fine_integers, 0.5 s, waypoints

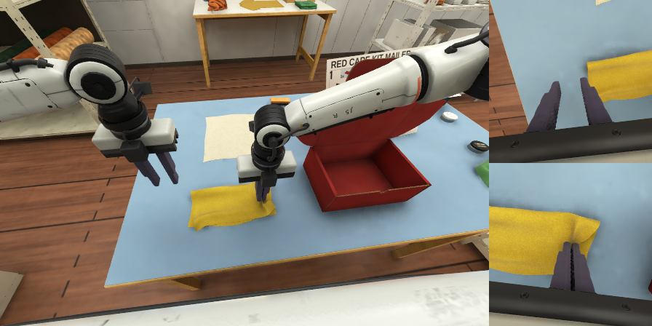R 387 -80 20, 0 0 -100, 3 -100 0, 2. L 409 166 113, 0 0 -100, 4 -100 0, 35. Base. Head -6 52. Camera 145 -7 488, 62 -6 -78, -10 -100 0
38677,-7986,1981,31403,545,-8,229,40905,16590,11282,-31398,-589,-33,3476,0,0,0,-985,9021

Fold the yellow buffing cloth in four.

38723,-7982,2110,31400,554,8,4414,40904,16586,11278,-31379,-598,-29,3476,-6,-1,2,-980,9019
